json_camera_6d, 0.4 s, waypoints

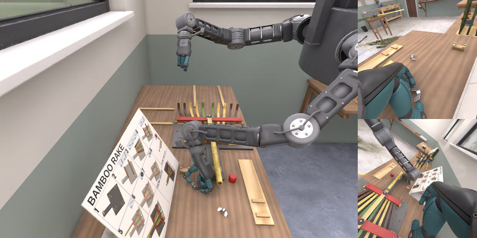R 34 -234 1020, 0 85 53, -12 53 -84, 25, tips 16 19 106, 16 75 108, 6 43 74, -10 40 66. L 60 264 818, -33 88 34, -77 -46 44, 28, tips 16 -17 107, 16 -76 107, 6 -43 74, -10 -40 66. Base. Camera 650, 0 -84 -54
{"right": {"position": [0.034, -0.234, 1.020], "rotation": [0.993, 0.062, -0.104, -0.121, 0.528, -0.841], "gripper": 0.025, "thumb": [0.016, 0.019, 0.106], "index": [0.016, 0.075, 0.108], "middle": [0.006, 0.043, 0.074], "ring": [-0.010, 0.040, 0.066]}, "left": {"position": [0.060, 0.264, 0.818], "rotation": [-0.542, 0.115, -0.833, -0.771, -0.462, 0.438], "gripper": 0.028, "thumb": [0.016, -0.017, 0.107], "index": [0.016, -0.076, 0.107], "middle": [0.006, -0.043, 0.074], "ring": [-0.010, -0.040, 0.066]}, "base": [0.000, 0.000, 0.000]}

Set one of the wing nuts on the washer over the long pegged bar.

{"right": {"position": [0.034, -0.233, 1.020], "rotation": [0.993, 0.063, -0.105, -0.122, 0.528, -0.840], "gripper": 0.025, "thumb": [0.016, 0.019, 0.106], "index": [0.016, 0.075, 0.108], "middle": [0.006, 0.043, 0.075], "ring": [-0.010, 0.040, 0.066]}, "left": {"position": [0.060, 0.265, 0.819], "rotation": [-0.542, 0.116, -0.832, -0.770, -0.465, 0.437], "gripper": 0.019, "thumb": [0.016, -0.022, 0.107], "index": [0.017, -0.069, 0.107], "middle": [0.006, -0.043, 0.074], "ring": [-0.010, -0.040, 0.065]}, "base": [0.000, 0.000, 0.000]}
